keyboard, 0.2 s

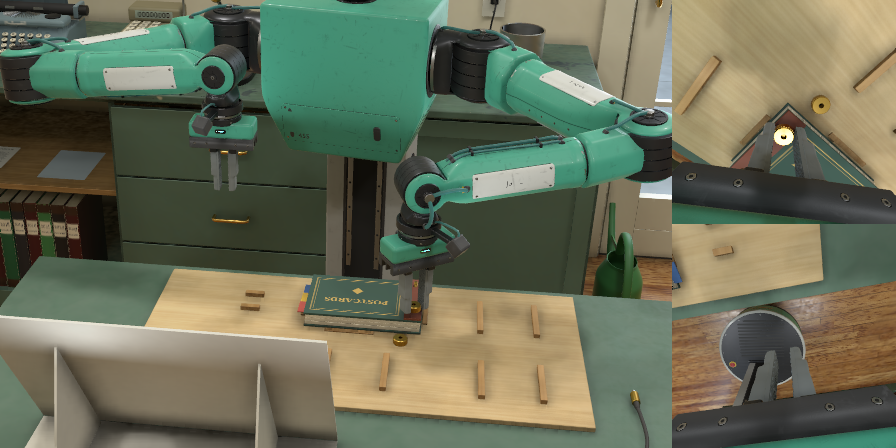R -183 762 1648, 0 100 1, -99 0 11, 15. L 140 858 1409, 0 100 0, -90 0 -44, 22. Base. Camera 915, 1 45 89, 100 -2 0

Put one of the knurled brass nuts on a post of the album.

L> s1 e26 x22
